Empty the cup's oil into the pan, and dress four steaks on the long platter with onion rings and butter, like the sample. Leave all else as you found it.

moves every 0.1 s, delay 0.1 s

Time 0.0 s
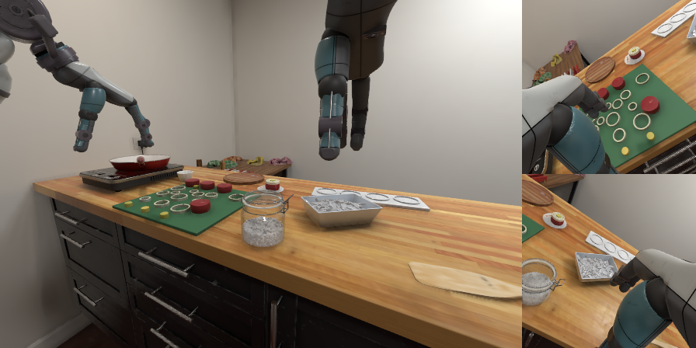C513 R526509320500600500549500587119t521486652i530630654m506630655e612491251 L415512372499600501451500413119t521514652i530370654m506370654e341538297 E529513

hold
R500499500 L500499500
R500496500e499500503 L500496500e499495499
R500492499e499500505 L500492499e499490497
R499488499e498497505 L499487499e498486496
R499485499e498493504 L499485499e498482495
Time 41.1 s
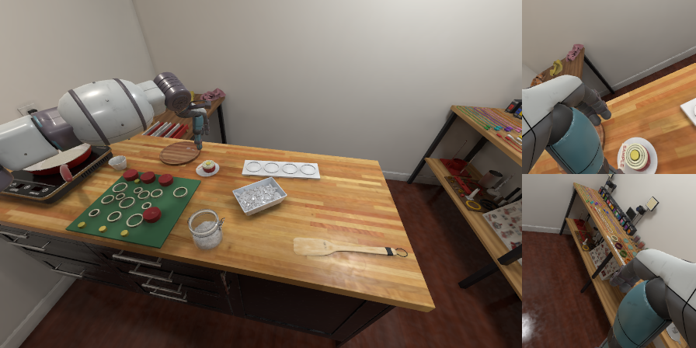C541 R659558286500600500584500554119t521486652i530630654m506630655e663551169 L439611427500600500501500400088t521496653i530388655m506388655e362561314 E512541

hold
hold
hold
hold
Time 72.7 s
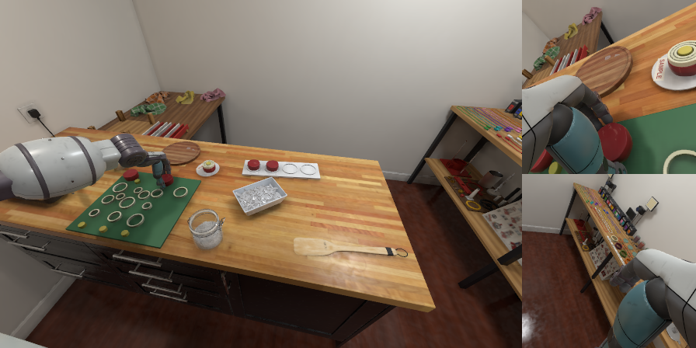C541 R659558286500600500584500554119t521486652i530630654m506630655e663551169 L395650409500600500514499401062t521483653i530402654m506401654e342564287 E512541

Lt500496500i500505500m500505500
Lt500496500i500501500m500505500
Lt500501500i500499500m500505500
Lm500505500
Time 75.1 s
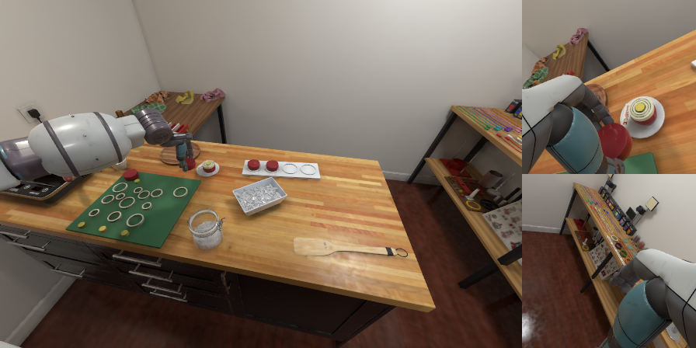C541 R659558286500600499584500554119t521486652i530630654m506630655e663551169 L425632415500600500505500400051t521478653i530406655m506409654e351564300 E512541

L556497510500505500500e529506531
L557499510500505500500e531505531
L556499511500505500500e533506530
L557500510500505500500e535508529
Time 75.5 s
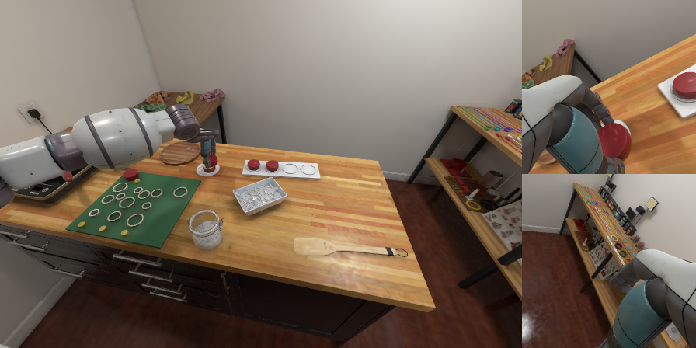C541 R659558286500600499584500554119t521486652i530630654m506630655e663551169 L448630419500600500498500400051t521478653i530406655m506409654e363567313 E512541

L557501510501505500500e536507527
L556502510501505500500e537507526
L556502510501505500500e539506525
L556504510500505500500e541506524
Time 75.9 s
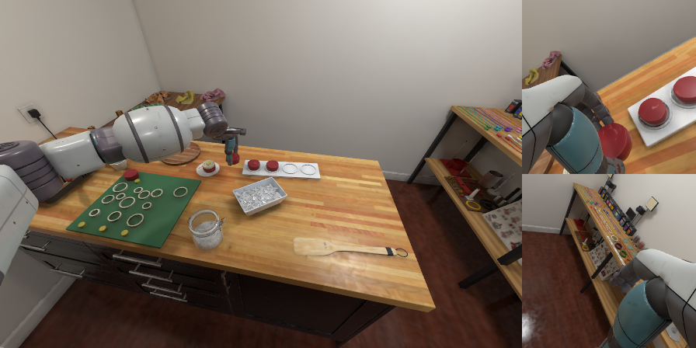C541 R659558286500600500584500554119t521486652i530630654m506630655e663551169 L473631424500600500490500400051t521478653i530406655m506409654e382571327 E512541

L557503510500505500500e542506523
L556503510500505500500e543505521
L556504510501505500500e544505520
L556501511501505499500e546503518
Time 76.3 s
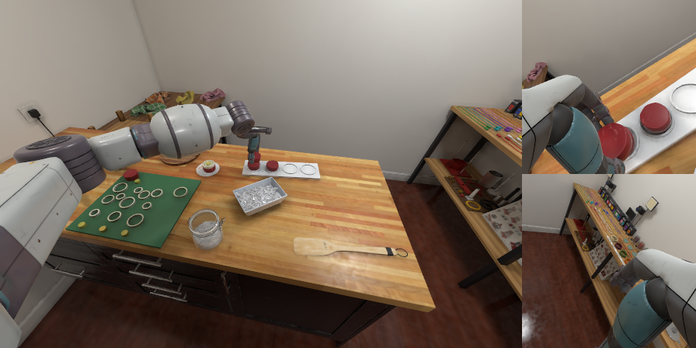C541 R659558286500600499584500554119t521486652i530630654m506630655e663551169 L493633427499600499484499401051t521478653i530406655m506409654e395573334 E512541

L557503510501505499500e548504516
L556503510501505500500t502494499m500502500e548503514
L553504509501505500500e547503512
L540510507500504500500e537505508
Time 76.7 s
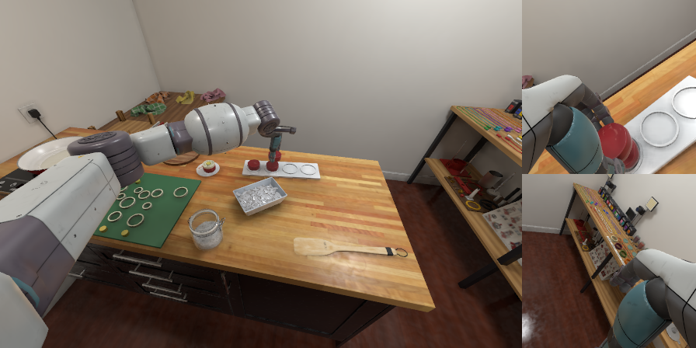C541 R659558286500600500584500554119t521486652i530630654m506630655e663551169 L516634432500600500477500403051t521478653i530406655m506409654e415574341 E512541

L525515504
L509517502501501499500
L502513500
L498506500
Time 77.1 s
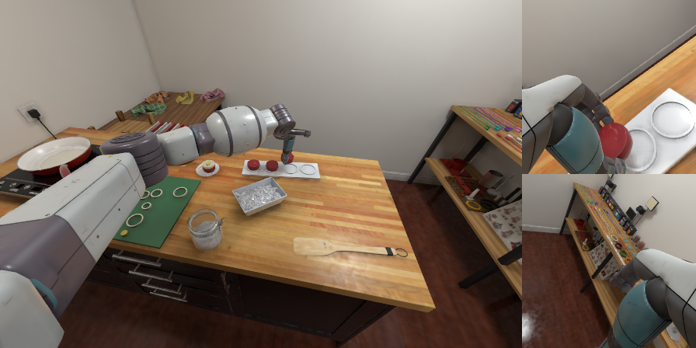C541 R659558286500600499584500554119t521486652i530630654m506630655e662551169 L528639434500600499473499404051t523478653i530406655m506409654e426576343 E512541

Lt499494500
hold
hold
hold
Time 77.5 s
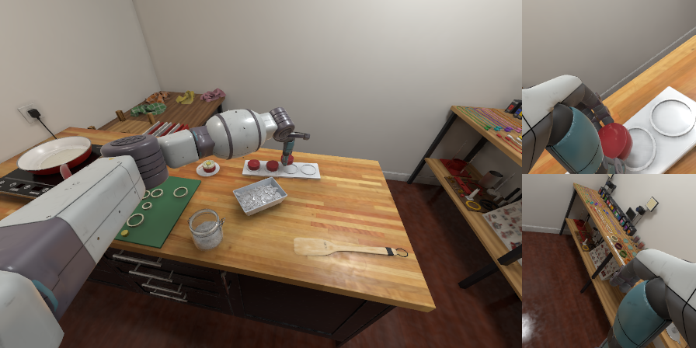C541 R659558286500600500584500554119t521486652i530630654m506630655e663551169 L528640434501600500473500404051t522478653i530406655m506409654e426577343 E512541

L506507498
L512514496
L514519495
L510518498500500501500
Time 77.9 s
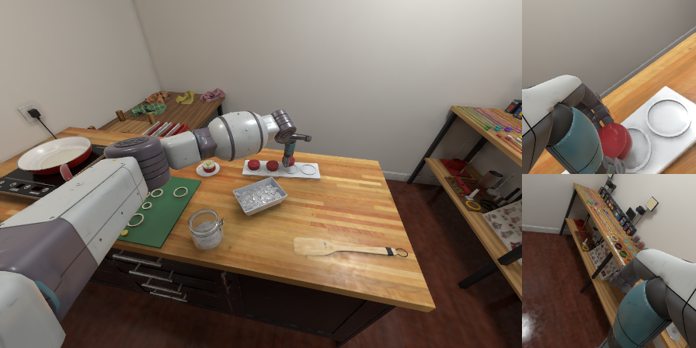C541 R659558286500600500584500554119t521486652i530630654m506630655e663551169 L531643433501600500473500404051t521478653i530406655m506409654e428579343 E512541

L505514499
L501511499
hold
L499502500
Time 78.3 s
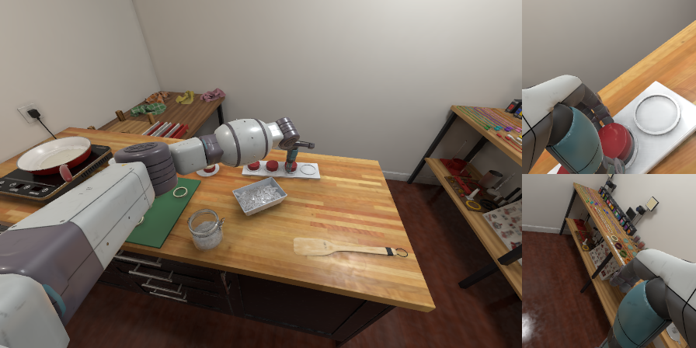C541 R659558286500600500584500554119t521486652i530630654m506630655e663551169 L533649432500600500473500404051t521478653i530406655m506409654e431582342 E512541

hold
hold
Lt501496500i500503500
Lt500499500i500501500m500501500
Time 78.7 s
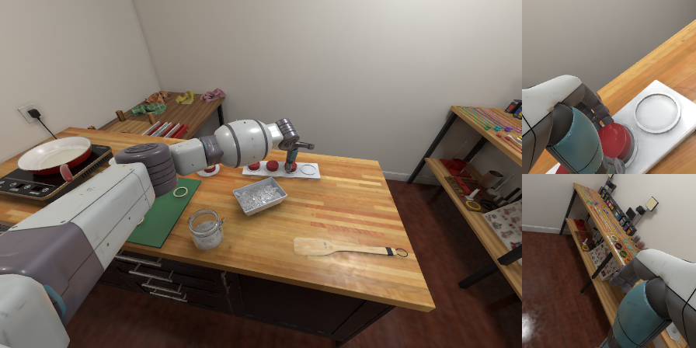C541 R659558286500600500584500554119t521486652i530630654m506630655e663551169 L533650433500600500473500404051t521478653i530406655m506409654e431582342 E512541

Lt500501500i500499500m500499500
hold
Lt500501500i500499500m500499500
Lt500501500i500499500m500498500
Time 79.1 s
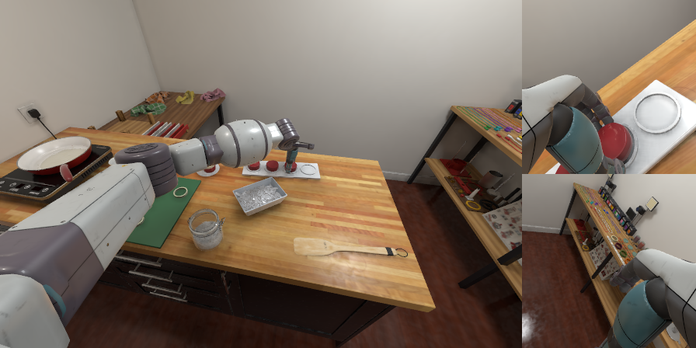C541 R659558286500600500584500554119t521486652i530630654m506630655e663551169 L533650433500600500473500404053t521480654i530405655m506408655e431582342 E512541

Lt500503500i500497500m500496500
Lt500507500i500493500m500491500
Lt500506500m500492500
Lt500503500i500497500
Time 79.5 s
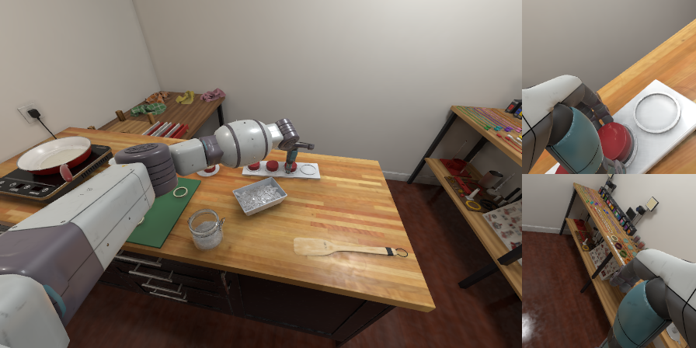C541 R659558286500600500584500554119t521486652i530630654m506630655e663551169 L533650432500600500473500404060t521483654i530401655m506404655e431582342 E512541

hold
hold
hold
hold
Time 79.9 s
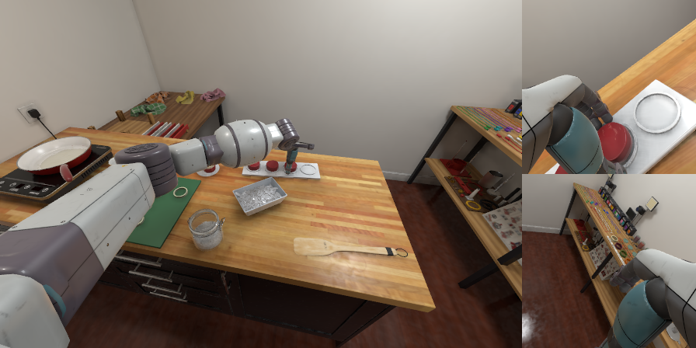C541 R659558286500600500584500554119t521486652i530630654m506630655e663551169 L533650432500600500473500404068t521486654i530398655m506399655e431582342 E512541

hold
L500499500
L500497500
L500489500e498491502
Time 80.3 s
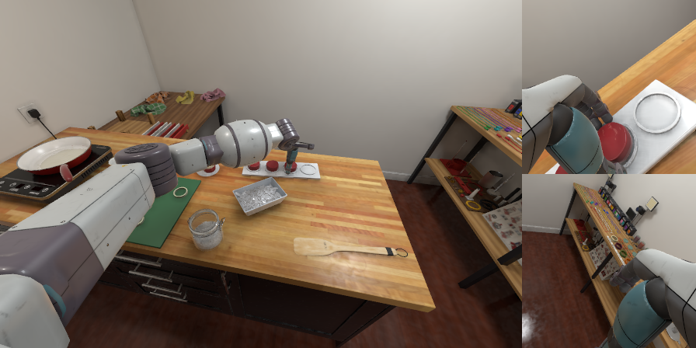C541 R659558286500600500584500554119t521486652i530630654m506630655e663551169 L533650432500600500473500404068t521486654i530398655m506399655e431582342 E512541

L498478500
L489466499500499500500
L476463498500498500500
L460473497499496500500e463487497
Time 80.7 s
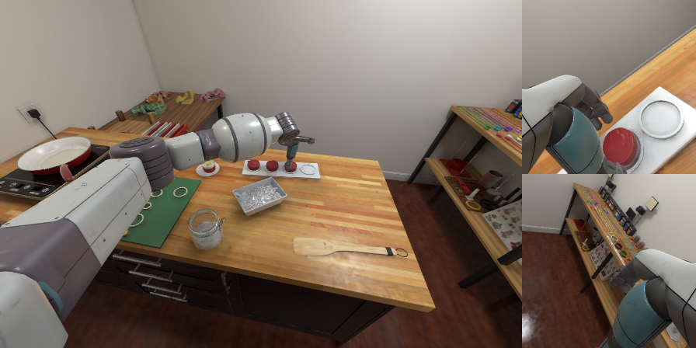C541 R659558286500600500584500554119t521486652i530630654m506630655e663551169 L531642432500600500473500404068t521486654i530398655m506399655e428578343 E512541

L449487496499495500500e456491492
L442498496499495500500e453496488
L442499496500495500500e453497486
L442500496500495500500e455498484
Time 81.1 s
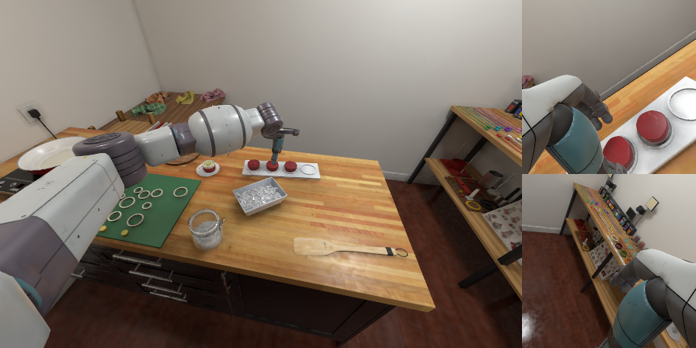C541 R659558286500600500584500554119t521486652i530630654m506630655e663551169 L513635431500600500479500402068t521486654i530398655m506399655e411574340 E512541

L443501495499494500500e457498483
L443498496499494500500e458496482
L443500495499495500500e460496481
L442501495499495500500e461496479
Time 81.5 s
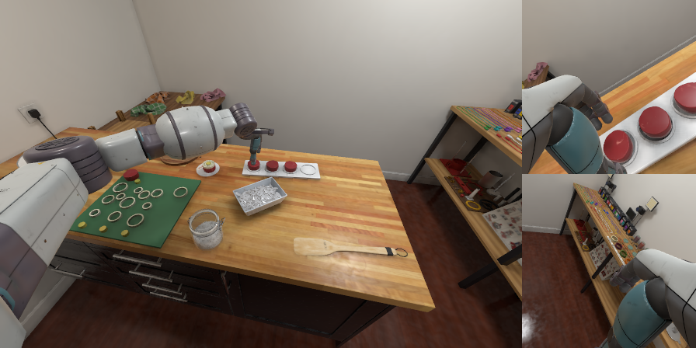C541 R659558286500600500584500554119t521486652i530630654m506630655e663551169 L487634429500600500488500401068t521486654i530398655m506399655e389573331 E512541

L442499496500495500500e462494478
L443501495500494500500e464494478
L443502495500494500500
L443499496500495500500
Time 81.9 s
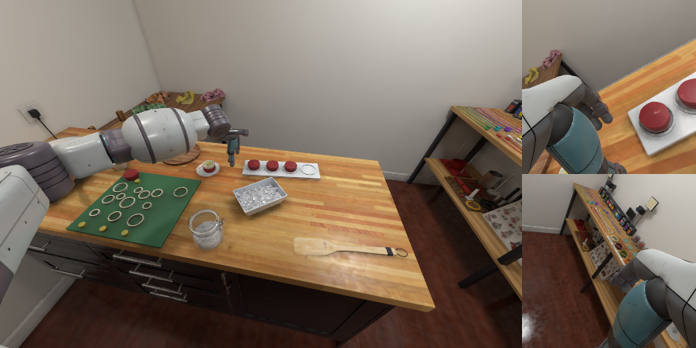C541 R659558286500600500584500554119t521486652i530630654m506630655e663551169 L466635427500600500494500400068t521486654i530398655m506399655e378571324 E512541

L442499496499495501500
L442500495499495501500e471491476
L442500496500494500500e472490476
L442500496500494500500e473491475
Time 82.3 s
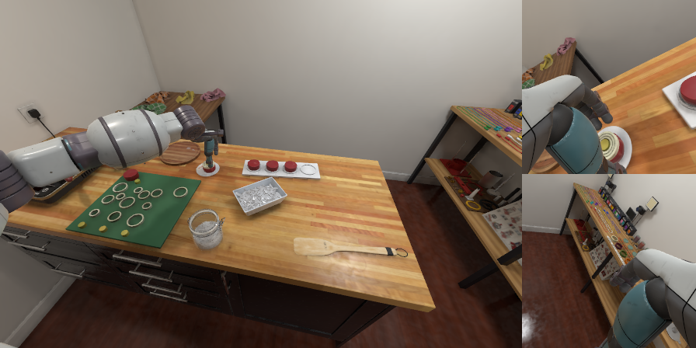C541 R659558286500600500584500554119t521486652i530630654m506630655e663551169 L443635425500600500502500400068t521486654i530398655m506399655e365569314 E512541

L443501495500495500500e475493475
L443499495500495500500e477492475
L442500495500494500500e478492475
L442500495500494500500e480492477
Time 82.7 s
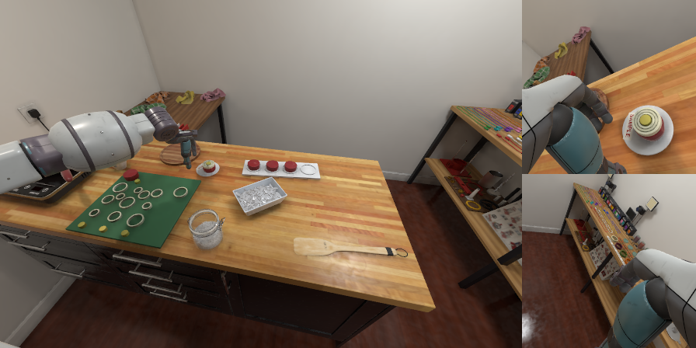C541 R659558286500600500584500554119t521486652i530630654m506630655e663551169 L420635423500600500509500400068t521486654i530398655m506399655e354566304 E512541

L442501495499495500500e482492478
L443499496500495500500
L443499496500495500500
L443501495500494500500
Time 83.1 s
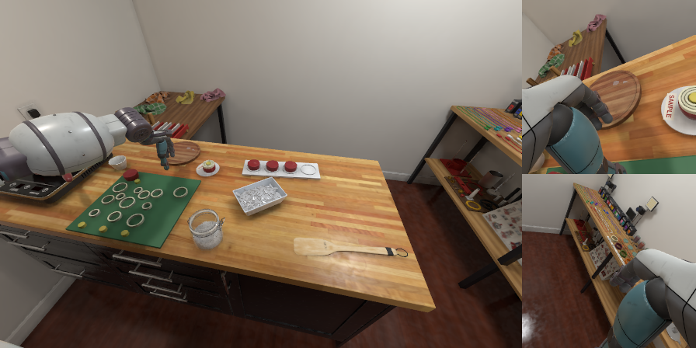C541 R659558286500600500584500554119t521486652i530630654m506630655e663551169 L396634421500600500517500401068t521486654i530398655m506399655e346562294 E512541

L443500495500494500500
L442500495500494501500
L443500495500495501500
L445504495500495500500
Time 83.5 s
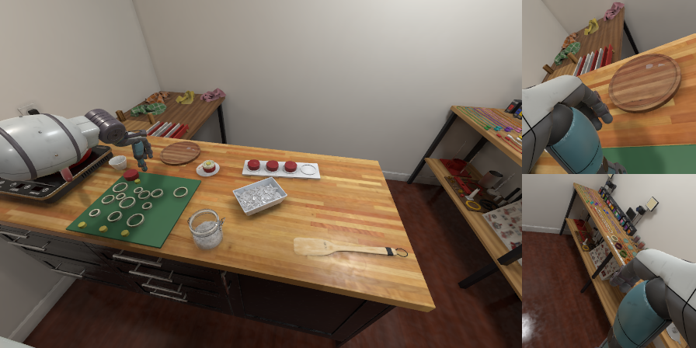C541 R659558286500600500584500554119t521486652i530630654m506630655e663551169 L373634419500600500525500403068t521486654i530398655m506399655e341560287 E512541

L451508496500496500500e494494490
L467515498500497500500
L484518500
L496515500
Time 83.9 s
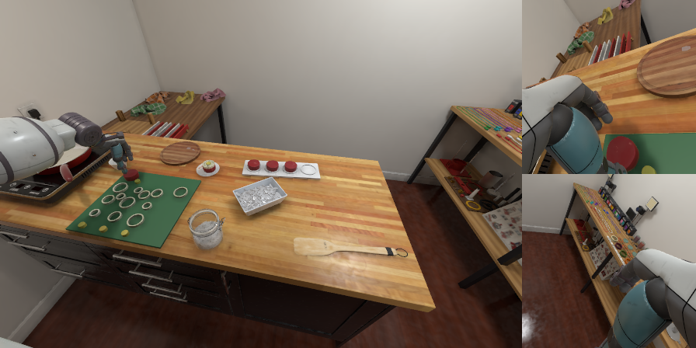C541 R659558286500600500584500554119t521486652i530630654m506630655e663551169 L353638418501600499530499405068t521486654i530398655m506399655e339559283 E512541

hold
hold
hold
hold
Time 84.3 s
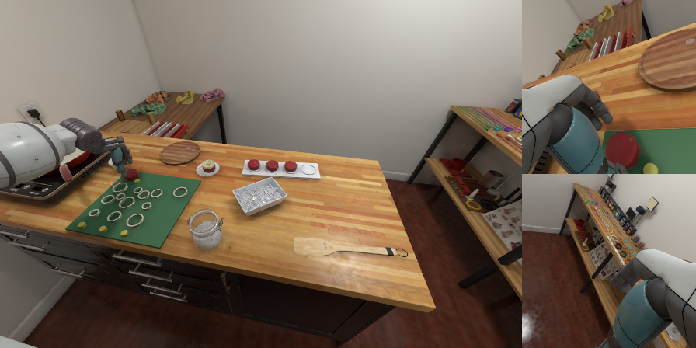C541 R659558286500600500584500554119t521486652i530630654m506630655e663551169 L353641417500600500530499405068t521486654i530398655m506399655e339559282 E512541

L500510500
L500519499
L500524499
L500520500
